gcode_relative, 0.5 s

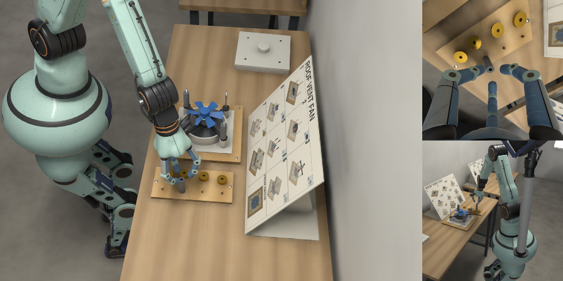R 249 -406 90, 13 -22 -97, 24 -94 25, 32, tips 0 -24 147, 21 12 147, -21 12 146. Base. Camera 160 -1111 1071, 15 62 -77, 98 -22 1

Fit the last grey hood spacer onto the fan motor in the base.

G91 G1 X0.4 Y-0.8 Z-23.1 A0.2 B-0.1 C-0.1 S33.0
